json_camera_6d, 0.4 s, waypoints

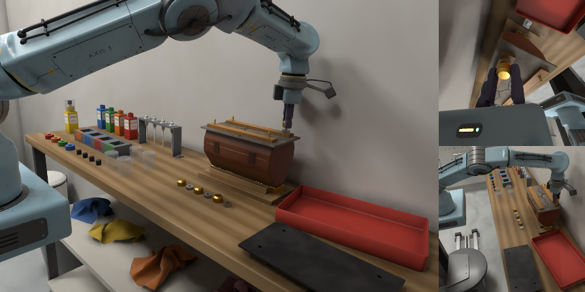R 175 -59 788, -5 96 29, -5 28 -96, 23. Base. Camera 350, 5 -96 -28
{"arm": {"position": [0.175, -0.059, 0.788], "rotation": [0.997, 0.064, -0.032, -0.049, 0.283, -0.958], "gripper": 0.023}, "base": [0.000, 0.000, 0.000]}

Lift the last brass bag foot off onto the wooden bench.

{"arm": {"position": [0.173, -0.072, 0.780], "rotation": [0.997, 0.068, -0.045, -0.062, 0.282, -0.957], "gripper": 0.000}, "base": [0.000, 0.000, 0.000]}
